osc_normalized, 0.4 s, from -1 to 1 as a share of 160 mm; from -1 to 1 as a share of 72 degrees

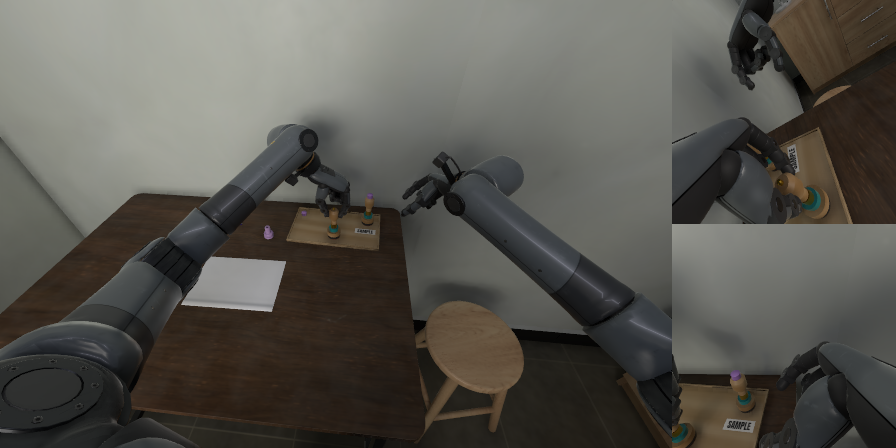R 699 53 143, -9 62 -78, 100 3 -8, 31, tips 17 13 124, 26 79 125, 6 44 75, -13 40 67. L 662 236 94, -1 0 -100, -47 88 1, 9, tips 17 -28 123, 25 -63 125, 6 -45 63, -14 -43 56. Base. Head 21 41. Camera 129 30 553, 70 26 -66, 35 -94 0

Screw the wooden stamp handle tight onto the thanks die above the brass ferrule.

[0.000, 0.000, 0.000, 0.000, 0.000, 0.000, 0.34, 0.000, 0.000, 0.000, 0.000, 0.000, 0.000, 0.000, 0.000, 0.000, 0.000, 0.000, 0.000, -0.010, 0.001, 0.001, 0.001, 0.003, 0.659, 1.00, 0.000, 0.000, 0.000, 0.000, 0.000, 0.000, 0.000, 0.000, 0.000, 0.000, 0.000, 0.000, 0.000, 0.000, 0.000, 0.000, 0.000]
